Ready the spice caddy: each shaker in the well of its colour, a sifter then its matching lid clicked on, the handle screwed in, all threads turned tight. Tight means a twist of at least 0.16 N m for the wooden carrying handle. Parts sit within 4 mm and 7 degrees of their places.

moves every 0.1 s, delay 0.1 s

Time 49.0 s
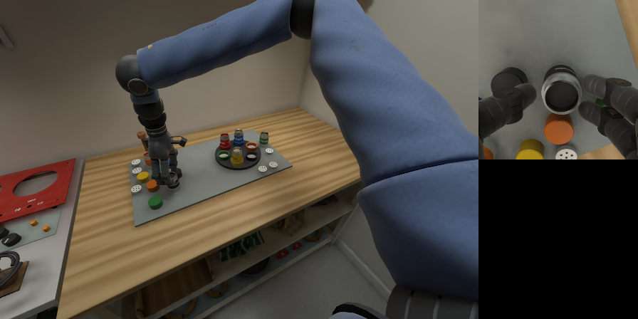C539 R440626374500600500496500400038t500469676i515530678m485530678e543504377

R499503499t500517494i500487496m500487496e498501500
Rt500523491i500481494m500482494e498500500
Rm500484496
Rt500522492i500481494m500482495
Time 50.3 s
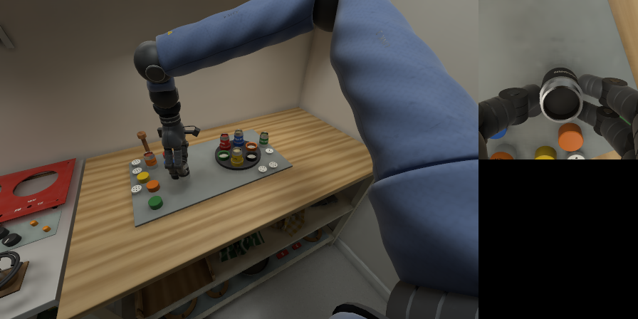C539 R455615383499600500496500400033t500472675i515529677m485528677e562497375

R547481526
R548482525
R548482525e541493490
R547482525e537490488
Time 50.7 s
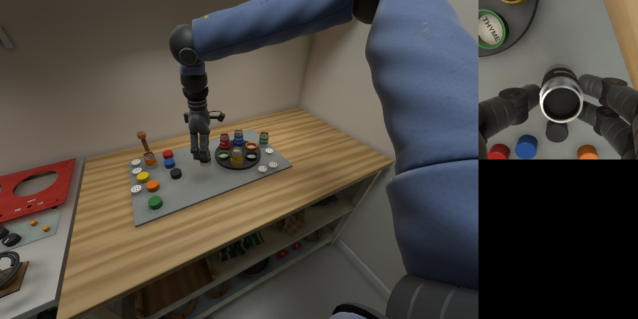C539 R475608394499600500496500400033t500472675i515529677m485528677e581494371

R547481525e531480482
R547482525501500499500e530481481
R546481525e530489484
R548483526e531497488
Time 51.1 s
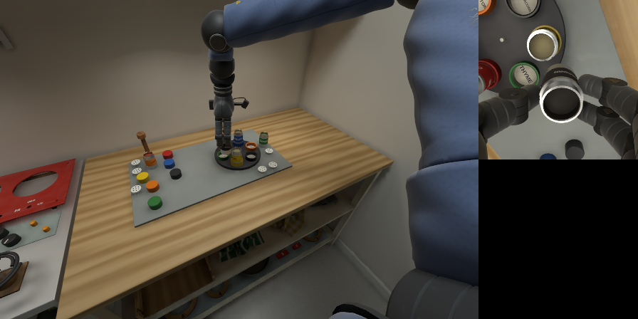C539 R495601405499600500496500400033t500472675i515529677m485528677e595487364

R547486526e529500490
R542503522e524508495
R533522518e518516502
R519535509
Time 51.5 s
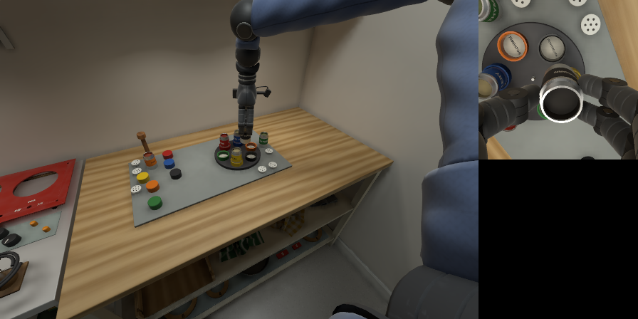C539 R513600416499600500496500400033t500472675i515529677m485528677e606490362

R506537503e505527513
R500530498e503525512
R499521498
R499509498
